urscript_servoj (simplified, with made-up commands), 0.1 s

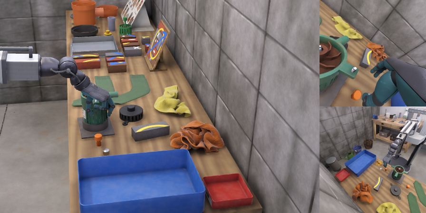R joints -15 85 91 -6 -49 10, 705 178 145, -1 0 -100, 99 13 -1, 56, tips 15 12 122, 24 85 123, 6 80 123, -8 31 78, -18 32 70. Torso joints 699. Base. Camera 982 -1387 990, -2 89 -46, 100 3 1
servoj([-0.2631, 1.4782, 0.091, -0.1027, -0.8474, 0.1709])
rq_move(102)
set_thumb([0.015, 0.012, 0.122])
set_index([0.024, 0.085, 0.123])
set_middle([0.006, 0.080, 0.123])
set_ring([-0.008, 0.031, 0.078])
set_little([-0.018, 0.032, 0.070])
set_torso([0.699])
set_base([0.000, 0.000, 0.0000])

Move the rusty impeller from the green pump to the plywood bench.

servoj([-0.3147, 1.5498, 0.087, -0.1231, -0.9221, 0.2045])
rq_move(135)
set_thumb([0.015, 0.017, 0.122])
set_index([0.024, 0.074, 0.123])
set_middle([0.006, 0.075, 0.123])
set_little([-0.018, 0.032, 0.071])
set_base([0.000, 0.000, 0.0001])
